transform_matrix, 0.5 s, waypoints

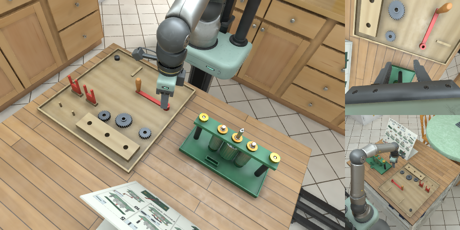R 522 114 176, -1 0 -100, -92 -40 1, 51. Base. Camera 924 331 718, -54 -25 -81, -54 84 10
matrix: 0.401 -0.916 -0.011 0.522 -0.916 -0.401 -0.001 0.114 -0.004 0.011 -1.000 0.176; gripper: 0.051
base: 0.000 0.000 0.000

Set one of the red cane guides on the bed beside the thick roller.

matrix: 0.837 -0.548 -0.006 0.557 -0.548 -0.837 -0.004 -0.023 -0.003 0.006 -1.000 0.177
